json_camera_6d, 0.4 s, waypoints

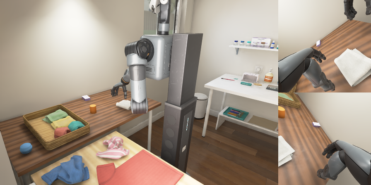R -88 -91 1604, 5 94 34, -96 -5 28, 50, tips 17 14 124, 27 80 125, 6 80 125, -16 80 121. L -146 24 1355, -2 93 36, 82 22 -53, 81, tips 17 2 124, 28 -95 125, 6 -95 124, -17 -96 121. Base. Camera 1378, 2 -93 -36
{"right": {"position": [-0.088, -0.091, 1.604], "rotation": [-0.282, 0.335, -0.899, -0.958, -0.053, 0.281], "gripper": 0.050, "thumb": [0.017, 0.014, 0.124], "index": [0.027, 0.080, 0.125], "middle": [0.006, 0.080, 0.125], "ring": [-0.016, 0.080, 0.121]}, "left": {"position": [-0.146, 0.024, 1.355], "rotation": [0.574, -0.280, 0.769, 0.818, 0.225, -0.529], "gripper": 0.081, "thumb": [0.017, 0.002, 0.124], "index": [0.028, -0.095, 0.125], "middle": [0.006, -0.095, 0.124], "ring": [-0.017, -0.096, 0.121]}, "base": [0.000, 0.000, 0.000]}

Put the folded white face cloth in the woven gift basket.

{"right": {"position": [-0.088, -0.091, 1.604], "rotation": [-0.282, 0.335, -0.899, -0.958, -0.053, 0.281], "gripper": 0.050, "thumb": [0.017, 0.013, 0.124], "index": [0.026, 0.079, 0.125], "middle": [0.006, 0.079, 0.125], "ring": [-0.015, 0.079, 0.121]}, "left": {"position": [-0.099, 0.043, 1.451], "rotation": [0.555, -0.288, 0.780, 0.831, 0.213, -0.513], "gripper": 0.084, "thumb": [0.017, 0.004, 0.124], "index": [0.028, -0.097, 0.125], "middle": [0.006, -0.098, 0.124], "ring": [-0.017, -0.098, 0.121]}, "base": [0.000, 0.000, 0.000]}
